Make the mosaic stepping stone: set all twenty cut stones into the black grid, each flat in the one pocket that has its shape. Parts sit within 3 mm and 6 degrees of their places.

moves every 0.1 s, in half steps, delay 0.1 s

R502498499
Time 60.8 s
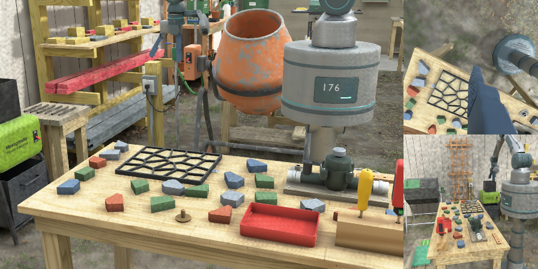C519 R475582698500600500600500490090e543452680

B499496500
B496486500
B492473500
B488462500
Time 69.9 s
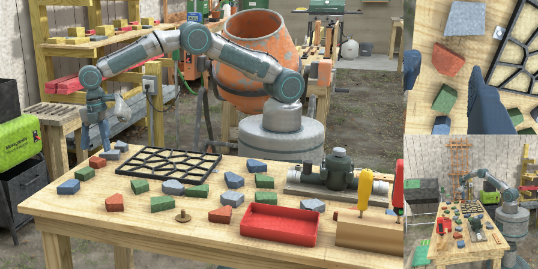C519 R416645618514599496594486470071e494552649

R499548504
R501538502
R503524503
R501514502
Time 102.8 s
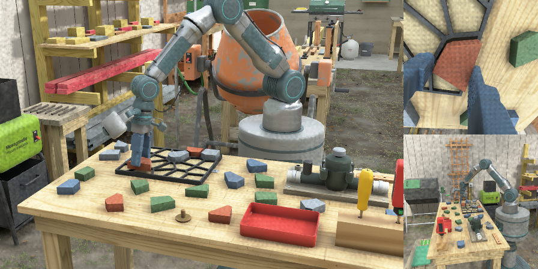C519 R445650597485598490468485406055e519526641

hold
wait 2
R506496501
hold
hold
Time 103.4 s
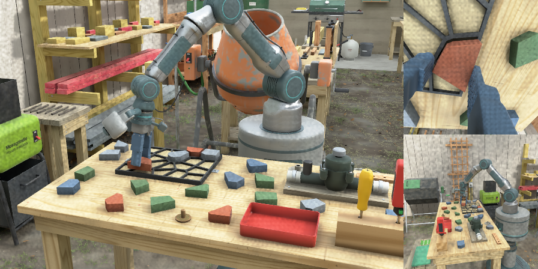C519 R445650597485598490469485406055e519526641

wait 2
R501498502
R503500503
R503504503
R503504503
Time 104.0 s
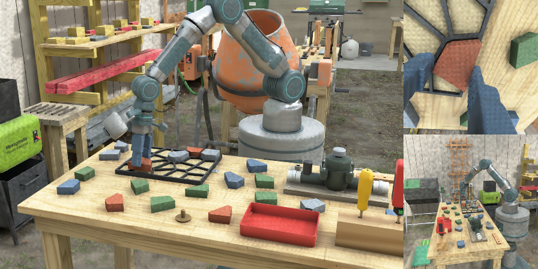C519 R445650597485598489469485406055e519526641

R501506502
R501506502
R501506502
R504506501
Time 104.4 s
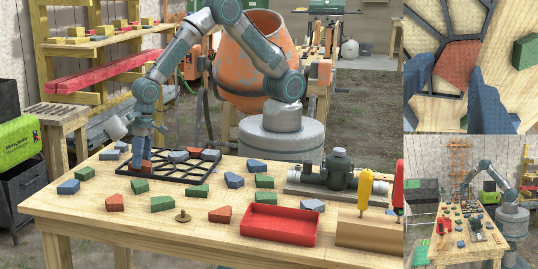C519 R445652597485598489469485406055e518527641

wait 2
R501496502
hold
R501496502
hold
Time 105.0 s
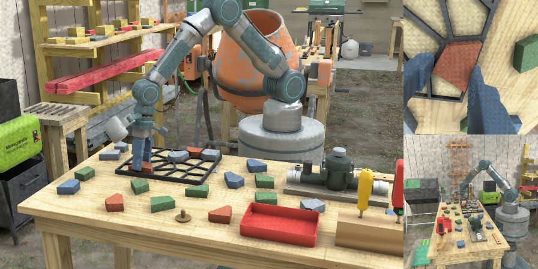C519 R445653597485598489469485406055e517527640

R501496502500500500510
R502496500500500500505
hold
hold
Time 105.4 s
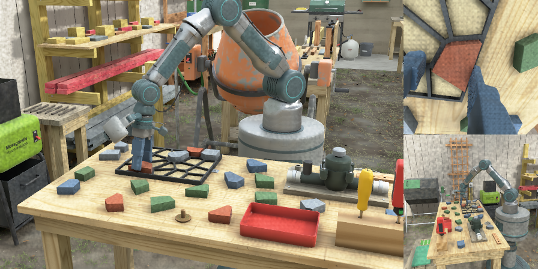C519 R445653597485598489469485406065e517527640

hold
hold
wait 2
R501480502
R502464500
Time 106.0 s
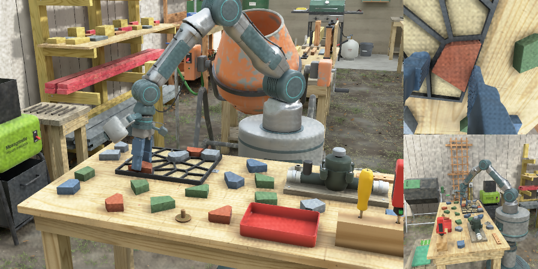C519 R445653597485598490469485406061e517528640

R507452487498494500500
R516454467499488498500
R526468434499478496500
R537488408499468496500
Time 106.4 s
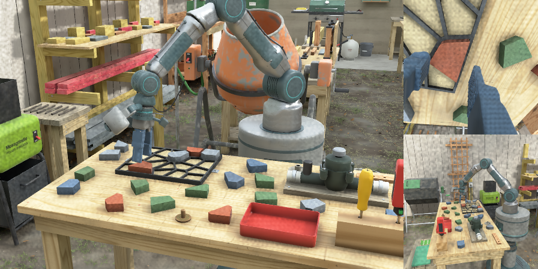C519 R447644592487598488474485405061e521524641

R543500393499462496500
R543500393499462496500
R542498395499462494500
R542498395499462494500
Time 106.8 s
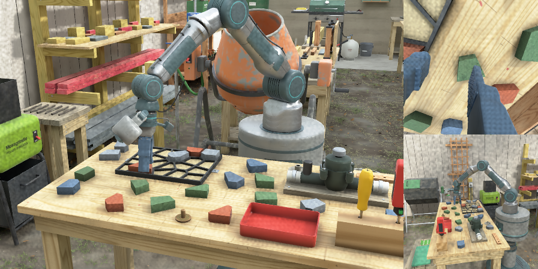C519 R455644570494599486500486401061e522529631

R543498393499462494500
R544498395499462496500
R541502401499464496500
R536506412499468496500
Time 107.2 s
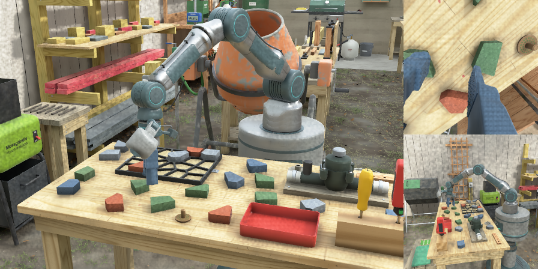C519 R464645547502599486527486405061e523538619

R526510436499478496500
R517508465499486498500
R507502487
hold
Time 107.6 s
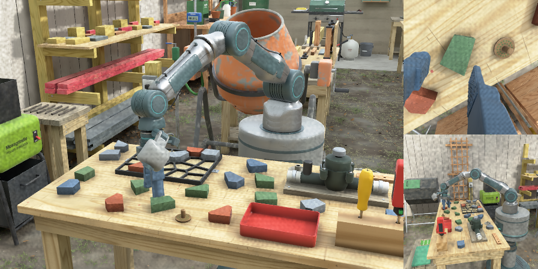C519 R468647535506599488541486410061e523547610

hold
hold
R503512503
R503528505
R501534504
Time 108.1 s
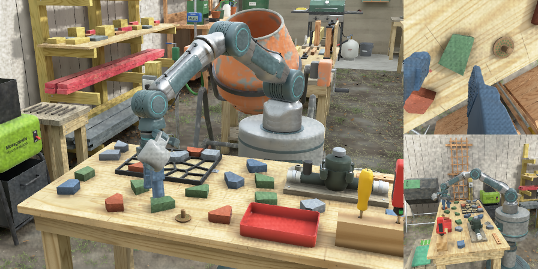C519 R468648534506599487541485410061e522548610

R500526502
R501518502
R503510505
R501504504
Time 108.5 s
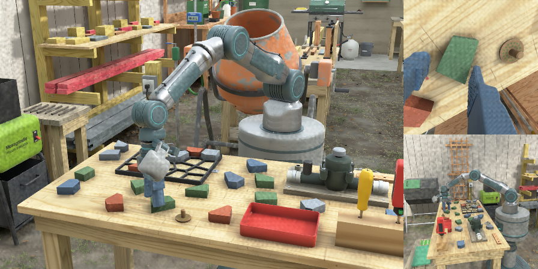C519 R468655535506599487541485410061e521551609

hold
R501498502
R501496502500500500477
hold
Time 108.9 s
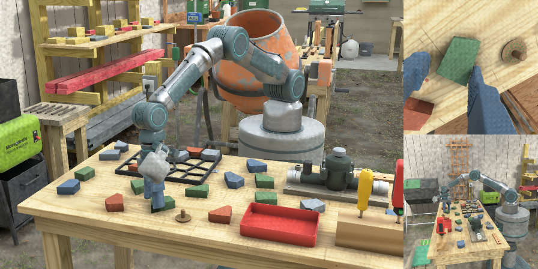C519 R468656535506599487541485410061e521551609

hold
hold
hold
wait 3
R503478503
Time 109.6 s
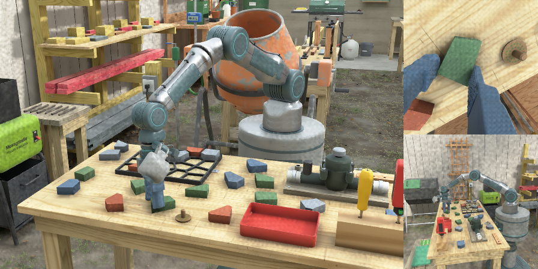C519 R468656535506599487541486410048e521551609

R505460505
R510444517500496500500
R520444536500490500500
R534450564500480500500
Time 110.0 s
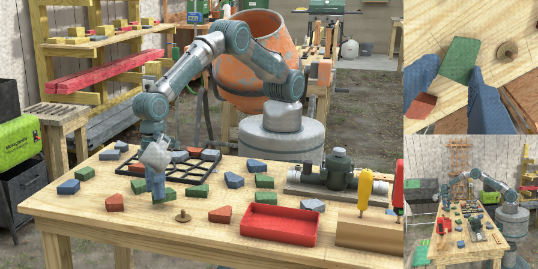C519 R469648537506599487543485411048e522547611

R550462589500472500500
R557478603500468498500
R559490605502466499500
R558498607502466499500
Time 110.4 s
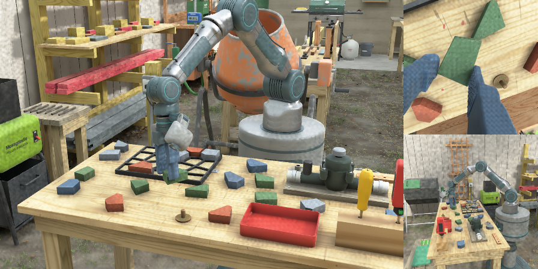C519 R479642556509599487560485422048e529530622

R558498607502466499500
R558496609502466499500
R558496609502466499500
R558498609502466500500
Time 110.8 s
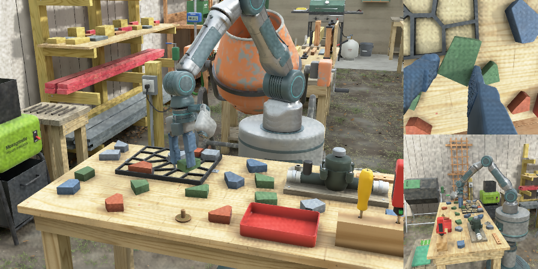C519 R490642575511599490576485437048e536518634

R558498607502466500500
R555502604502466499500
R549508594502470499500
R535512568502480499500
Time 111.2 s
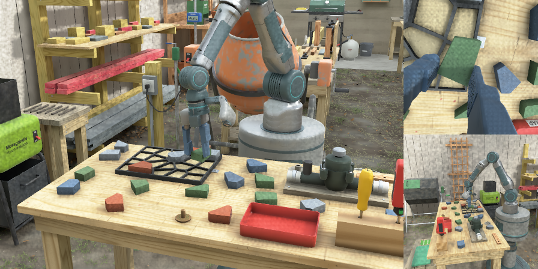C519 R503642600513599493590485460048e543510646

R523512541502488499500
R510518519502494500500
R504522507502498500500
R501520502
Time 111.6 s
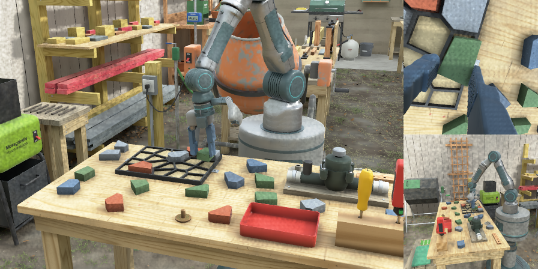C519 R507646608514599495593485467048e545508649

R502514500
R502506500
hold
hold
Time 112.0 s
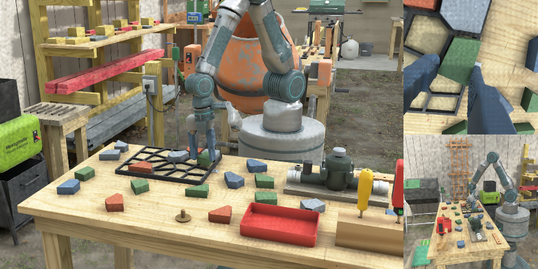C519 R507650608514599496593485467048e542510647

hold
R501498502
R501502502500500502500
R501504502
R501504502
R501504502
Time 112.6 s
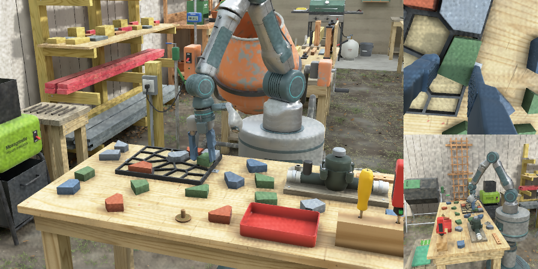C519 R507650608514599495593486467048e542510646

R501506502
R501506502
R501506502
R502504500
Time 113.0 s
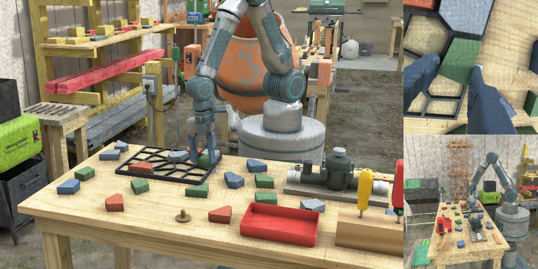C519 R507652608514599496593485467048e541511646

hold
R502498500
hold
hold
R501498502500500500510
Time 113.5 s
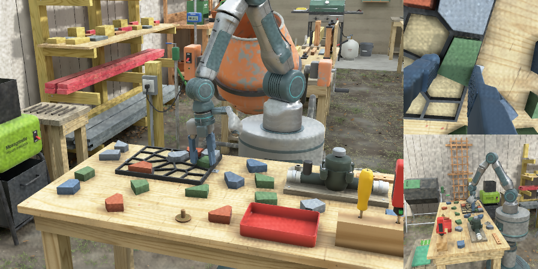C519 R507653608514599496593486467048e540511645

R501498502500500500504
hold
hold
hold
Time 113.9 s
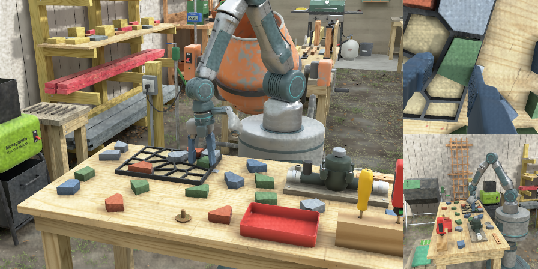C519 R507653608514599496593485467056e540511645

hold
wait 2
R501480502
R504462499
R515450489500498500500
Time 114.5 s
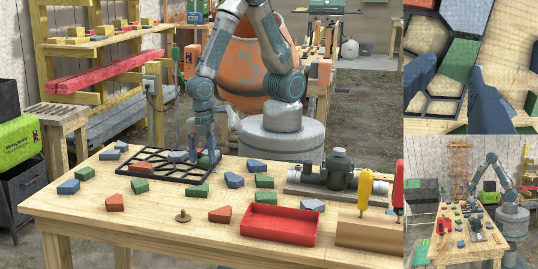C519 R507651608514599496593485467052e541511646

R530452477500494500523
R555466454500490500500
R578482435500488500500
R591490423500486500500
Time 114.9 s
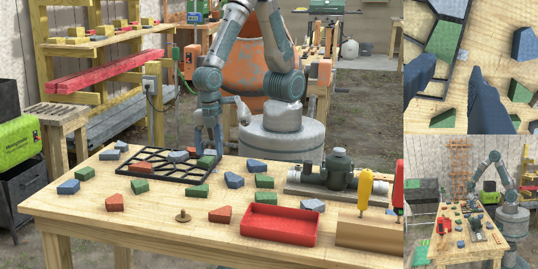C519 R515643600514599497595486472058e549507648

R593490422498484500500
R593490422499484498500
R591490421499486498500
R591492421499486498500
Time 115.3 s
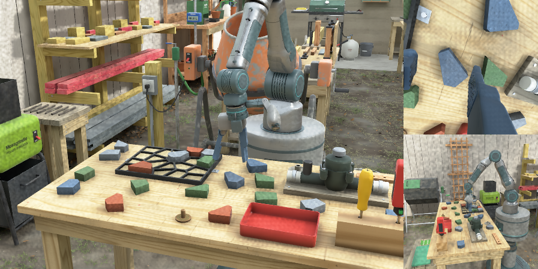C519 R534641583514599499597486482075e557507641

R591492421499486498500
R591494421499486498500
R592498419499484498500
R592504419498484500500
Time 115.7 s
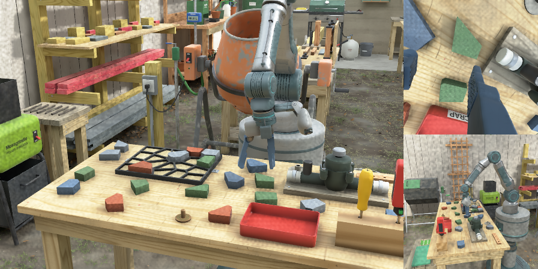C519 R553640567514599500599486493075e564509633

R591512421498486500500
R591516421499486498500
R589516421499486498500
R586514424499486498500
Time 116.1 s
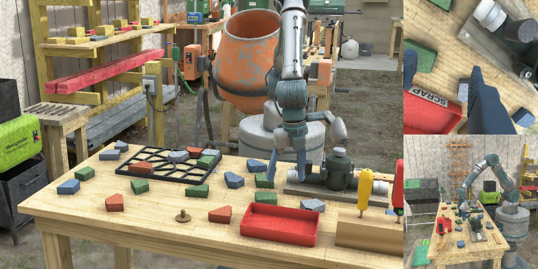C519 R570643552514599502599486502075e571515621

R579514431497488497500
R555512452497490497500
R531510473
R513506489498498500500
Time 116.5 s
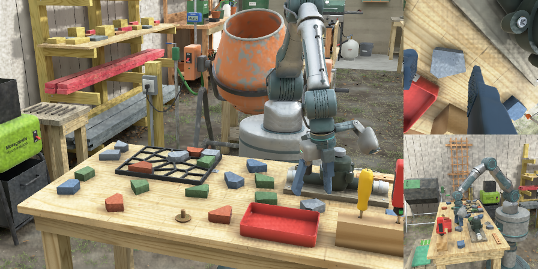C519 R586646537514599503598486511075e578523611

hold
hold
hold
hold
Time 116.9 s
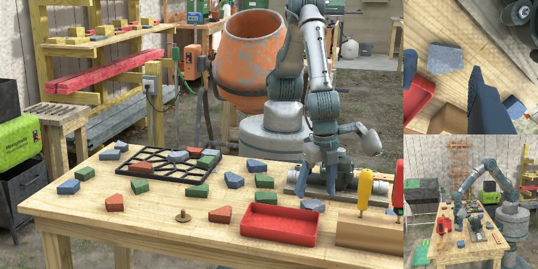C519 R587647536514599502598486513075e579524609

hold
R496498501
hold
hold
hold
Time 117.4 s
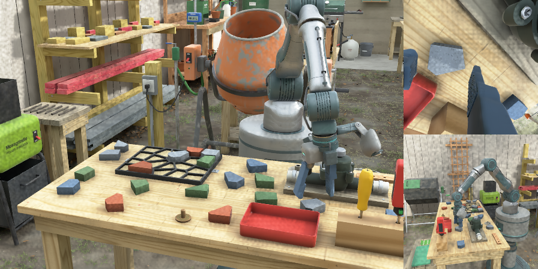C519 R587647536514599502598486512075e579524609

R500514502
R497528503
R497534503
R498528501
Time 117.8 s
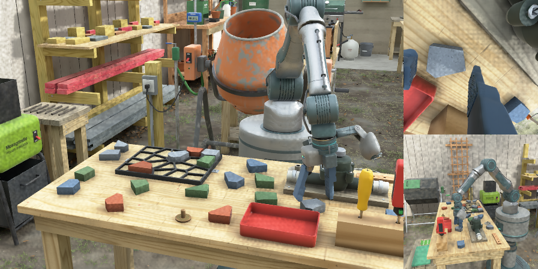C519 R587650536514599502598486512075e579525608

R500518502
R500512502
R498506501
hold
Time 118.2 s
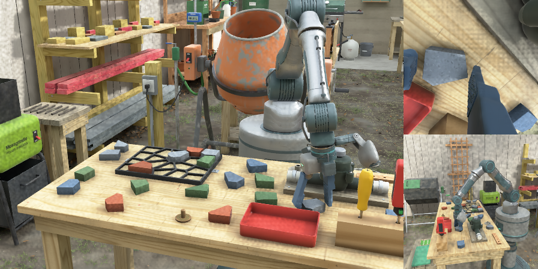C519 R586655536514599502598486512075e579527606

hold
R500496502500500500479
hold
hold
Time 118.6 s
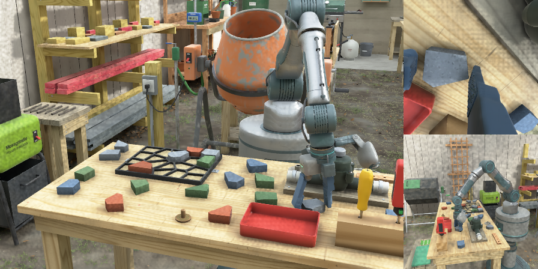C519 R586656536514599502598486512075e578528605

R500498502
hold
hold
R500480502
R497460503
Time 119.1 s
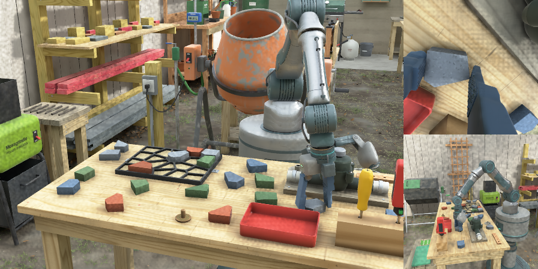C519 R586656536514599502598486512064e578528605

R485446513500504500500
R467444525500510500500
R438452544500518500500
R411464563500524500500
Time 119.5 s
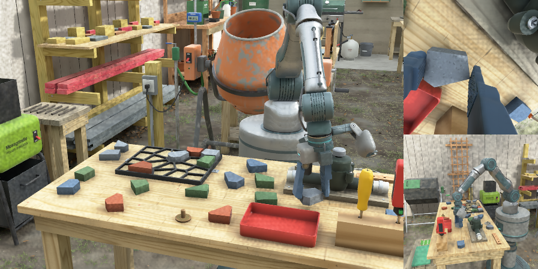C519 R583646538514599502599485509064e577522611

R398480572500530500500
R396490571502530500500
R396498573501530502500
R396498573501530502500
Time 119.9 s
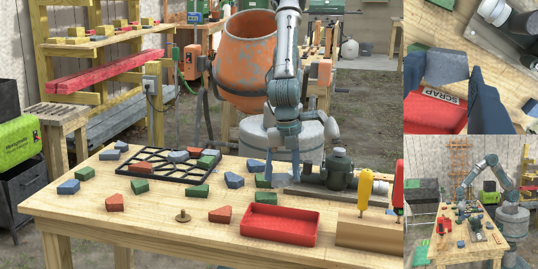C519 R566642550515599498598484492064e568515623

R396498573501532502500
R394498573501530502500
R393498575501530502500
R393498575501530502500
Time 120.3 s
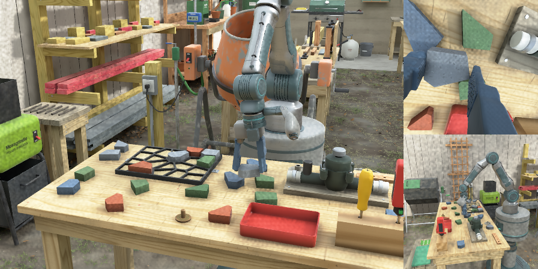C519 R541642567515599495593484467064e559511632

R391498574501530502500
R392500572501530502500
R397502569501530502500
R408508564501528502500
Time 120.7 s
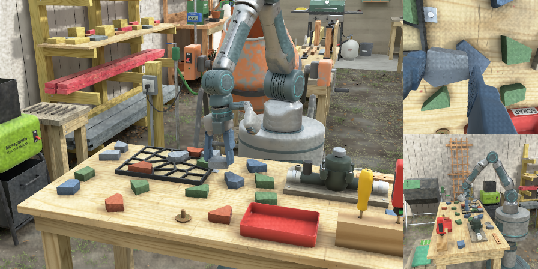C519 R521642581514599492585484450064e550510640

R433510547501520502500
R460512527501510502500
R483518510501504502500
R497524503
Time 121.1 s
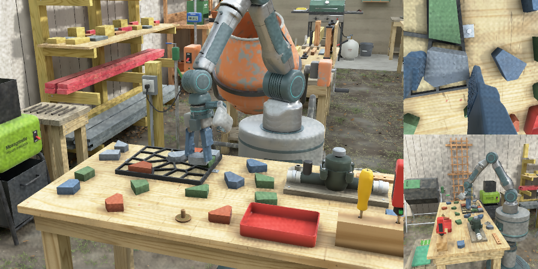C519 R503644592512599490575484436064e543511643

R501522502
R501514502
R501506502
hold
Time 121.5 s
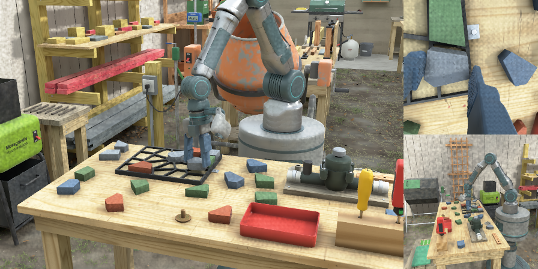C519 R502649593512599491575485435064e540513641

hold
R502496500
hold
hold
R504496501
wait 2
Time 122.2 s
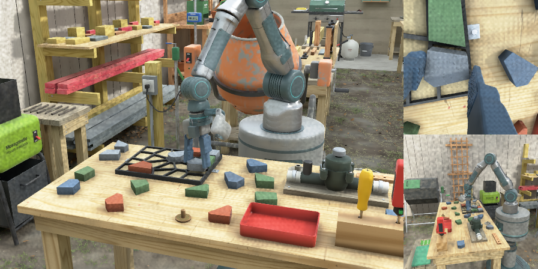C519 R502650593511599491575485435064e540513641

hold
R501498502
R503500503502500500500
R503502503
R501504502
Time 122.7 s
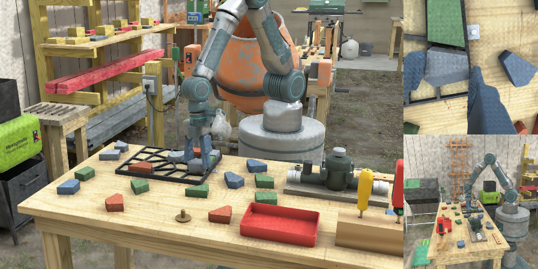C519 R502650593512599491575485435064e540513640

R501504502
R501506502
R501506502
R501506502
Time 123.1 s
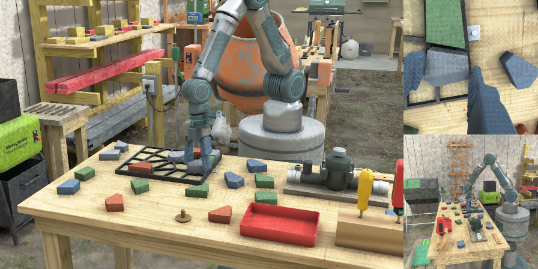C519 R502652593512599491575486435064e539514640

R502504500
hold
hold
hold
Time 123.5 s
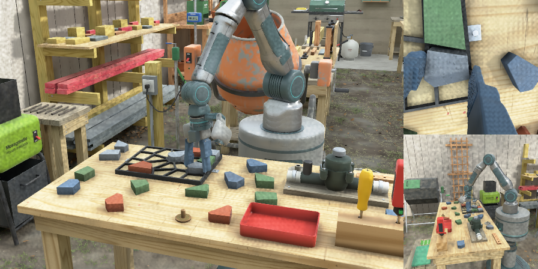C519 R502653593511599491575486435064e538515639

R501498502500500500510
R501498502500500500504
hold
hold
hold
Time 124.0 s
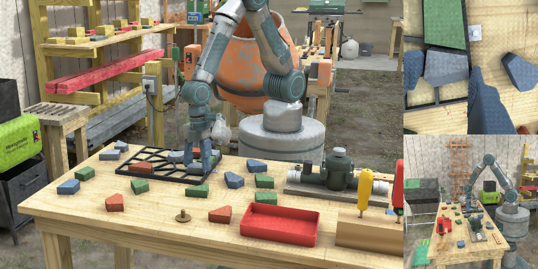C519 R502654593512599491575486435068e538515639

hold
R501480502
R504462501
R518450492
R538452480500496500503
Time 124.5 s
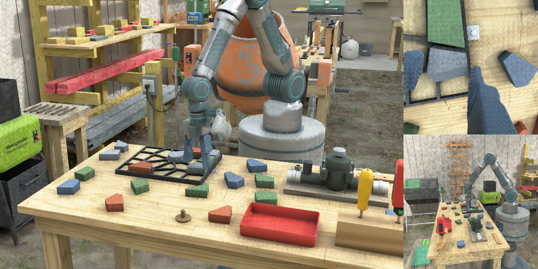C519 R503649593511599491575486435068e540513641

R569462463500492500500
R597472448498492500500
R612478439498490500500
R614478437499490498500
